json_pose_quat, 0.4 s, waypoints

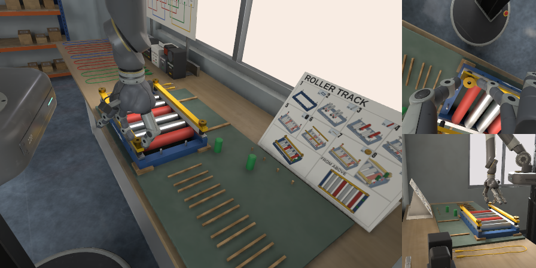R 327 177 944, 0 0 -100, -68 73 0, 33, tips 0 -30 176, 30 121 161, 0 27 178, -30 125 157. Base. Camera 341 -391 1363, 24 78 -58, 97 -24 8
{"arm": {"position": [0.327, 0.177, 0.944], "rotation": [0.000, 0.367, -0.930, -0.001], "gripper": 0.033, "thumb": [0.000, -0.030, 0.176], "index": [0.030, 0.121, 0.161], "middle": [0.000, 0.027, 0.178], "ring": [-0.030, 0.125, 0.157]}, "base": [0.000, 0.000, 0.000]}

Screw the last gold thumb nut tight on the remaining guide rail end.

{"arm": {"rotation": [0.001, 0.698, -0.716, -0.001], "thumb": [0.000, -0.030, 0.175], "index": [0.030, 0.124, 0.157], "ring": [-0.030, 0.124, 0.157]}}
